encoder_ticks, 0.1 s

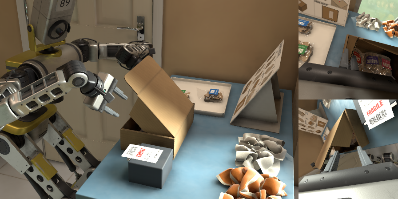R joints 94 69 -67 100 -60 76 53, 465 -237 204, 31 65 -70, -17 -68 -71, 52. L joints 86 34 -74 122 -141 98 80, 506 101 138, 82 3 -57, 5 -100 2, 2. Torso joints 229. Base. Camera 930 -1189 717, -32 85 -42, 93 36 1
3123,2832,1283,3180,1360,2915,2650,52,3025,2440,1205,3441,438,3159,2962,2,229,0,0,2048

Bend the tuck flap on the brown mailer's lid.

3088,2806,1297,3094,1492,2932,2657,52,3024,2436,1205,3429,453,3158,2956,0,229,0,0,2048
